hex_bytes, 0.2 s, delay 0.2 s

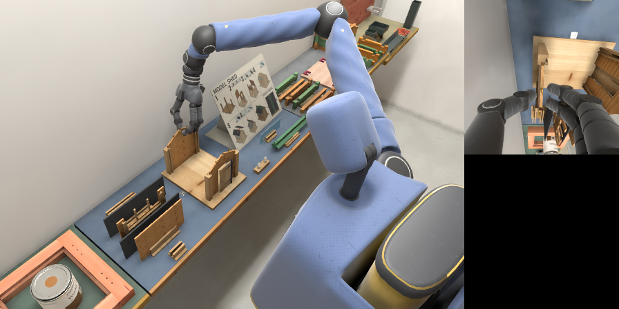R -163 883 1027, -18 94 -31, 79 -5 -61, 18, tips 0 -21 176, 15 20 178, -15 19 178. Base. Camera 1066, 1 70 71, 100 -2 0

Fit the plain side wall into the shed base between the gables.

6C58C5797800800800E14800800800800800800800800800800800800
